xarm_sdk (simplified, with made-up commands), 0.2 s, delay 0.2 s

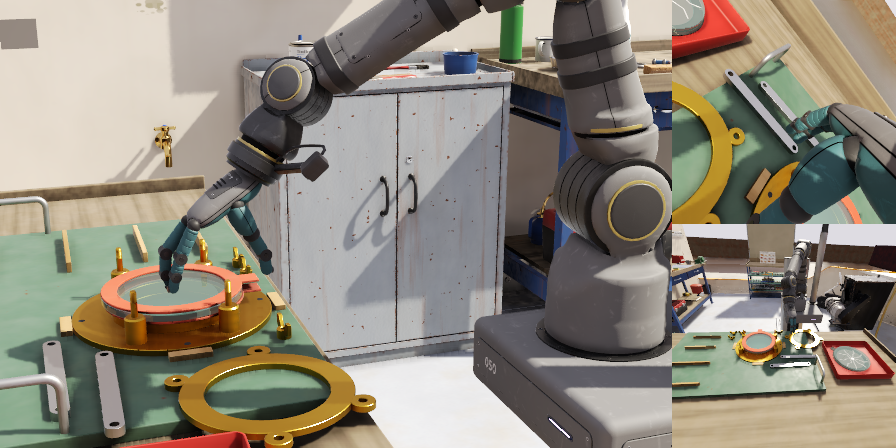R 475 -112 124, -5 -1 -100, 100 5 -5, 81, tips 13 -13 101, 17 92 103, 3 92 104. Base. Camera 645 873 476, -28 -92 -29, -95 30 -1
arm.set_servo_cartesian([474.8, -112.1, 123.6, -177.1, 0.6, 93.0])
arm.set_gripper_position(850)
arm.move_thumb(13.0, -13.1, 101.4)
arm.move_index(17.4, 92.3, 102.6)
arm.move_middle(3.1, 92.2, 104.1)
base.move(0.0, 0.0, 0.0)

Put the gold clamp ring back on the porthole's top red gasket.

arm.set_servo_cartesian([466.0, -86.8, 123.4, -175.5, 1.1, 114.3])
arm.move_thumb(13.0, -13.2, 101.4)
arm.move_index(18.0, 92.6, 102.5)
arm.move_middle(3.1, 92.4, 104.0)
base.move(0.1, 0.0, 0.0)
